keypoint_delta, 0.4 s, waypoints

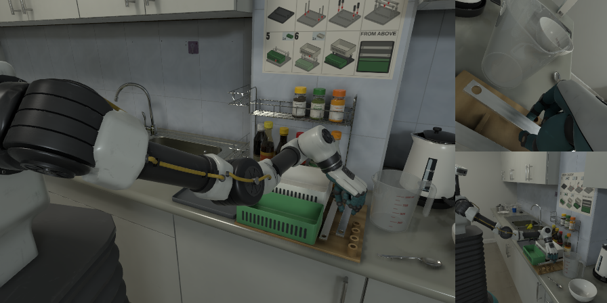R 337 469 692, 0 100 0, 87 0 -49, 5, tips 15 33 124, 15 63 125, 7 44 68, -9 40 60, -21 39 54. Base. Camera 1376, 0 38 92, 100 1 0

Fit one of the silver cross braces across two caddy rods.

R468419524497499491490500501t501512497i502488496m500500496r500501497l500501498 B500500500
